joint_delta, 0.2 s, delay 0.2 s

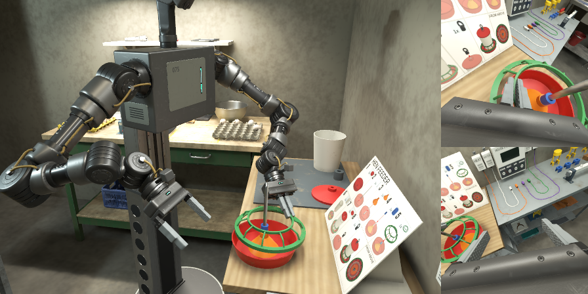R joints -11 55 11 134 -53 -41 -92, 460 -395 248, 78 12 -62, 16 -99 0, 110. L joints 53 23 -98 97 3 -44 -106, 558 -12 116, 65 -50 -58, -59 -81 4, 6. Torso joints 919. Base. Camera 882 -897 713, -52 77 -36, 83 56 -1

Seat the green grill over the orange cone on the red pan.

R501500499500500500501500 L494487495507512479491494 B500500500
